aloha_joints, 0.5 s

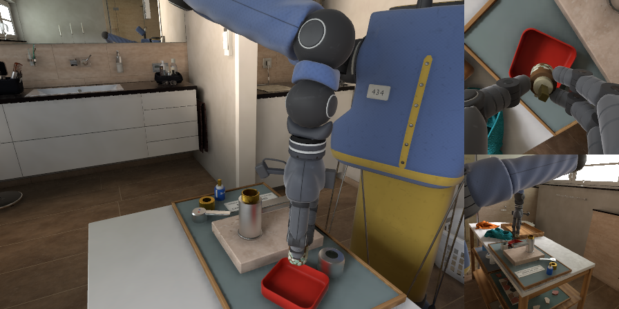R joints 113 18 -111 113 -70 15 -24, 659 18 877, -1 -1 -100, -89 -45 1, 24, tips 0 -24 176, 15 22 178, -15 22 178. Torso joints 566. Camera 1077 259 1231, -66 -66 -35, -70 71 -1
[1.973, 0.323, -1.940, 1.966, -1.217, 0.267, -0.420, 0.16, 0.000, -0.024, 0.176, 0.015, 0.022, 0.178, -0.015, 0.022, 0.178, 0.566]

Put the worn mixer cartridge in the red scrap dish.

[1.927, 0.316, -1.952, 1.960, -1.205, 0.218, -0.366, 0.06, 0.000, -0.011, 0.172, 0.015, 0.012, 0.175, -0.015, 0.010, 0.174, 0.566]
